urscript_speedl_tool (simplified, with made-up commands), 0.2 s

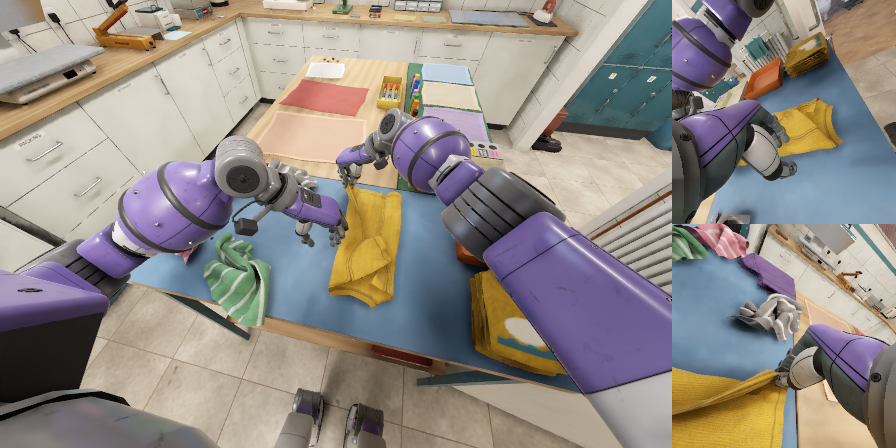R 37 459 490, -1 100 0, -87 -1 50, 0, tips 14 39 125, 21 51 126, 4 50 126, -12 47 122. L -29 402 254, -1 100 0, -99 -1 -13, 32, tips 15 -23 124, 21 -70 125, 4 -70 126, -13 -71 122. Base. Camera 501, 0 80 60, 100 0 0

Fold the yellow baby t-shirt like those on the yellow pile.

right: speedl(in_tool([-0.017, -0.046, -0.024, -0.32, 0.01, 0.00]), a=5)
right: rq_move(255)
right: set_thumb([0.000, 0.000, 0.000])
right: set_index([0.000, 0.000, 0.000])
right: set_middle([0.000, 0.000, 0.000])
right: set_ring([0.000, 0.000, 0.000])
left: speedl(in_tool([0.000, 0.000, 0.000, 0.00, 0.00, 0.00]), a=5)
left: rq_move(169)
left: set_thumb([0.000, 0.000, 0.000])
left: set_index([0.000, 0.000, 0.000])
left: set_middle([0.000, 0.000, 0.000])
left: set_ring([0.000, 0.000, 0.000])
set_base([0.000, 0.000, 0.00])
